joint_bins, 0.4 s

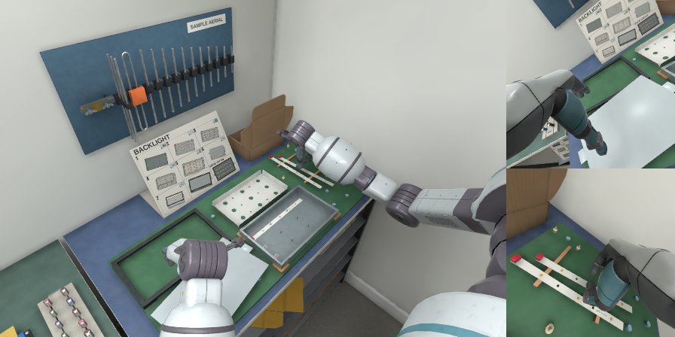R joints 43 28 -15 83 -2 -108 85, 728 -470 895, -1 6 -100, 7 -100 -6, 7, tips 24 39 134, 27 78 135, 9 54 93. L joints 32 43 -22 127 30 -90 39, 591 241 1011, 0 -1 -100, -100 0 0, 119, tips 21 14 152, 30 -130 154, 6 -130 154. Torso joints 550. Base. Camera 162 448 1783, 52 -54 -65, -71 -70 1

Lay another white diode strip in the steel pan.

124 127 128 128 127 131 130 14 128 128 128 128 128 128 128 128 128 128 128 128 128 128 128 128 255 128 128 128 128 128 128 128 128 128 128 128 128 128
